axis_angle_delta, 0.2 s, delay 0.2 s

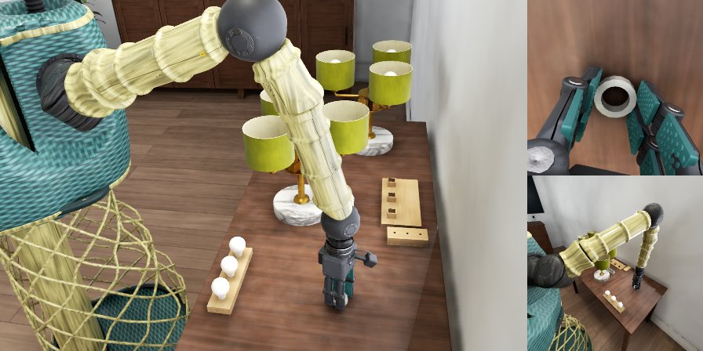R 503 -652 27, 0 0 -100, -86 -52 0, 39. Base. Camera 0 -1370 937, 35 77 -53, 89 -46 -7

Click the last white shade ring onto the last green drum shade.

position: 0.1 0.0 3.3; rotation: -0.67 0.74 0.08 0.1; gripper: 2.8
base: 0.0 0.0 0.0
